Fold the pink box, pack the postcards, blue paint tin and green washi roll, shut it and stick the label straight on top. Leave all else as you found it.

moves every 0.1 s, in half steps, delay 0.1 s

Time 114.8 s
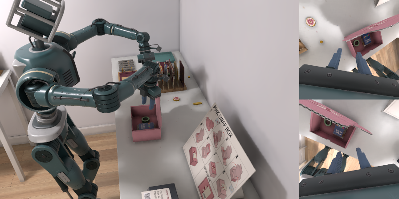C534 R491693530486598513570519431040e459634460 L495695608512590458444471422040e423640666

R522482506523450494500 L513492510492554476500
R528490493521448488500e497510490 L512498509493554475500
R536498484518446481500e496508488 L512502506496556472500
R546506474515444473500e495508487 L512508506498554471500
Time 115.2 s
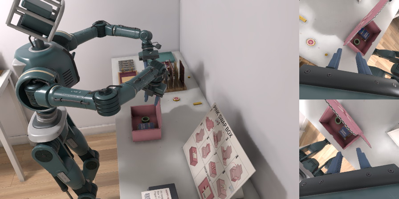C534 R496690531484596523591523466040e459636459 L498694610509585449414481453040e423643666

R550514466511444469500 L511512504499550473500
R547514463505452471500 L510510503500542477500e511504491
R537516466502464476500 L507510499500532484500e514502489
R520510480499480486500 L506506501501518492500
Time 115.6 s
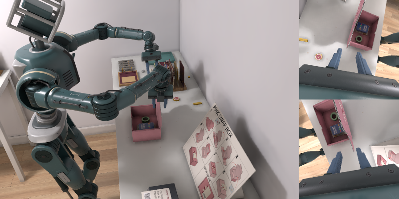C534 R507693523496596526600503507040e457639455 L500696611505584445401499488040e426646663

L501504502
R500500500499498498500
hold
R500500500
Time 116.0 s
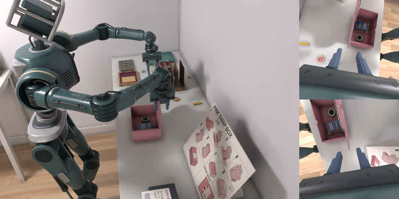C534 R508694522498597525599500510040e457639455 L500697611505584446400500491040e426647663

R498506501500500500491 L501504494500500500491
R497534505500502500500 L503526475
R492564509501502502491 L504552454500502500494
R494578515 L505568445
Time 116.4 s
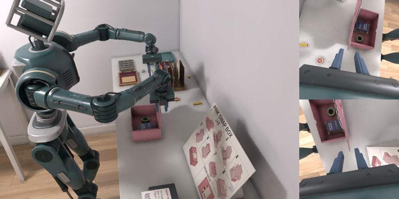C534 R507701523497597526600500509030e457642455 L501702606505584446400500491030e428649661

R496572518500502500500 L504566454
R499546511 L502542473
L500516490
R500500500
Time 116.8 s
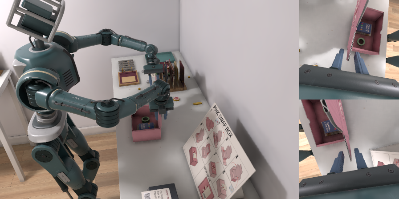C534 R506711525497597525600500508030e458647457 L501711599504584446400500492030e431653658

R500500500500500500491 L498500501500500500491
R500500500
L500500500500500500491
R500500500500500500491 L500498500500500500491
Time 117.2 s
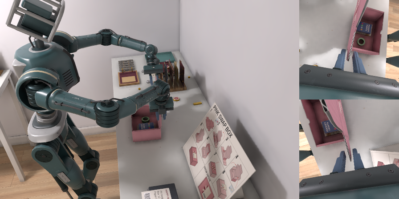C534 R506711525497597525600500509021e458647457 L501711599505584446400500492017e430653658

L500498500500500500493
R500500500500500500495 L500500500500500500495
hold
R500500500500500500497 L500500500500500500497
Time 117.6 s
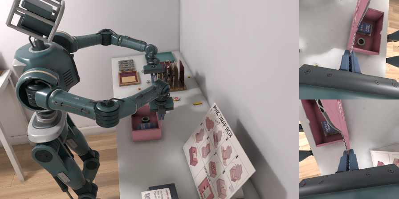C534 R506711525497597525600500509004e458647457 L501711599505584446400500492003e430653658

hold
hold
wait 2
R493500501502516499500 L494500499500486500500e490488513
R487500500502530499500 L489500499500470500500
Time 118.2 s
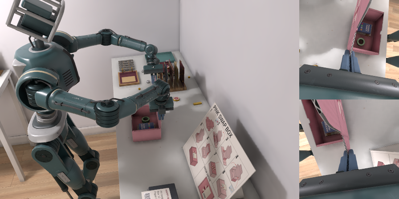C534 R506711525498597525600501507002e457647456 L501711599505584446400500490002e430652659

R486500501502536499500e492492483 L485500497500462500500
R487500503500538500500e493488485 L486500495501462502500e474488523
R485500504500538500500e493488485 L486502495501464502500
R485500504500538500500 L485502494498462501500
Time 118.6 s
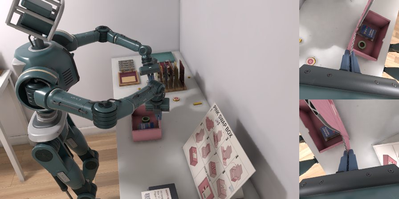C534 R503711526505597525598500480002e456645453 L498711599520584449407501464002e423650665

R484500505502538499500 L484500492500462500500
R484500505500538497500 L484502490499462498500
R482500506502538496500 L484502490499464498500
R483500508502538496500 L484502490499464498500
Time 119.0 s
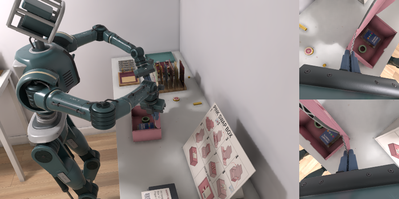C534 R500711526513596523590498457002e455645451 L495711597533583456418502442002e420649667

R485500510502536496500 L486504488499462498500
R486502511503536495500 L486504488499462496500
R484502512504536492500 L485506487499464496500
R484502512504538492500 L485506487498464494500
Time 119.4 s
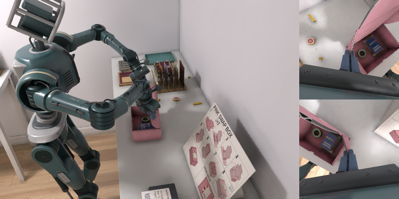C534 R497711528522596519575496434002e455645450 L492711595547581466437504422002e418649668

R483504514505536491500 L485506487497464492500
R483504514505536491500e505504509 L486508485497464492500
R485504514505536491500e508506517 L488508484495462494500
R487504515507536489500e508510517 L489508483494462492500
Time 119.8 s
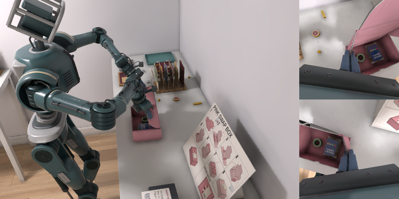C534 R492712531534593514550494414002e456646453 L489712592562577482465506407002e420655666

R487508515509536488500e507518515 L489510483494464489500
R485508517510536487500e509516521 L488510484494466489500
R484508515509534485500e509518521 L486512483493468488500
R484510515509530483500 L485514484492468483500
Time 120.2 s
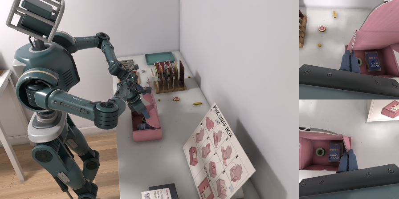C534 R490713533543590509527496404002e457648456 L487713589570571495489505401002e424661662

R483514514510526477500 L486518485494474479500
R480518510510520474500 L485522487493480475500
R481522508509512470500 L481526492495486471500e496546478
R481526505506506465500 L479530493500492467500e491544482
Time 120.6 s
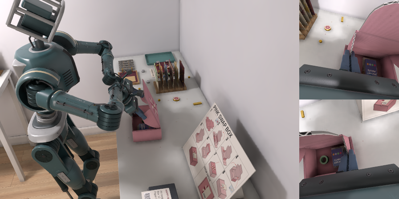C534 R486716535559581504506500400002e458655460 L484716587581558508510499400002e426672655

R481528502504502464500 L482532496501498466500e484544482
R481530502504498464500 L483534498503500465500e480542485
R484530502501496466500 L484534500504502466500e485538484
R486528501500496467500 L487534500505504471500
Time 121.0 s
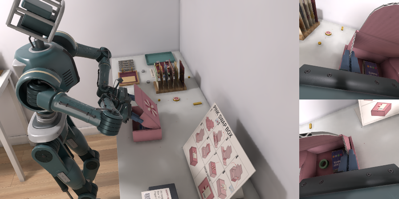C534 R482722535578562505503503400002e457664464 L480722586593534511513497401002e423681651

R487528500500494467500 L490534500507504469500
R491526502499494470500 L490532500506502472500
R494516502500494480500 L494522499505502483500
R497506502e501502507
